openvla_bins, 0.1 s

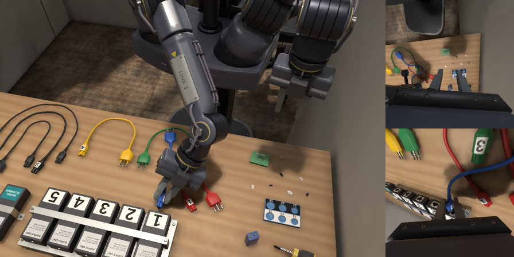R -75 169 760, -50 75 43, 87 44 23, 18. L 212 -43 671, 0 62 78, 91 33 -26, 34. Camera 739, 0 -63 -78

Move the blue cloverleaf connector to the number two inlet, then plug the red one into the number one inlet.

126 127 128 124 140 119 1 128 128 128 128 128 128 78
